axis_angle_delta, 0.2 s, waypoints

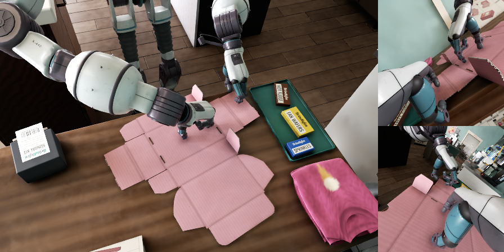R 652 -54 22, 1 1 -100, -10 100 1, 46, tips 22 12 152, 20 102 154, 8 54 91. L 578 134 19, 27 1 -96, -95 13 -27, 26, tips 23 -25 134, 25 -89 135, 9 -54 93. Base. Camera 1097 -327 835, -48 26 -84, 42 91 4

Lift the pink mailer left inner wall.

right position: -0.2 -0.2 -2.2; rotation: -0.53 0.74 0.42 0.6; gripper: 4.6; thumb: 0.0 0.0 0.0; index: 0.1 0.2 0.1; middle: 0.0 0.0 -0.1
left position: 0.6 -0.3 1.4; rotation: 0.53 -0.84 -0.09 5.6; gripper: 1.0; thumb: -0.1 -0.5 -0.2; index: 0.0 0.0 0.0; middle: 0.0 0.0 0.0
base: 0.0 0.0 0.0
